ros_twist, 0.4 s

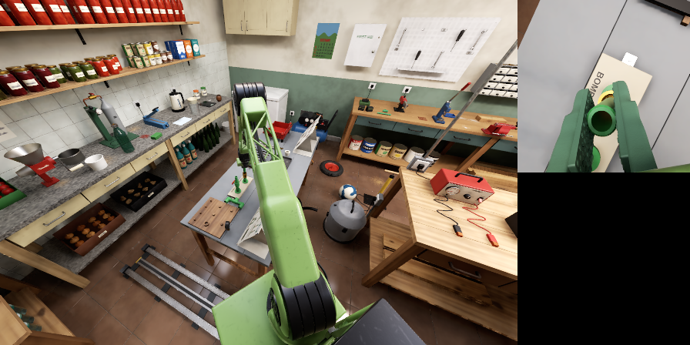R 973 -254 167, 47 -13 -87, -27 -96 0, 18. Base. Camera 13 154 1041, 65 -36 -67, -49 -87 0

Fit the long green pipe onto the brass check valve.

twist: {linear: {x: 0.001, y: -0.001, z: -0.008}, angular: {x: -0.01, y: -0.01, z: 0.00}}
gripper: {position: 0.000}
cmd_vel: {linear: {x: 0.000, y: 0.000}, angular: {z: 0.000}}
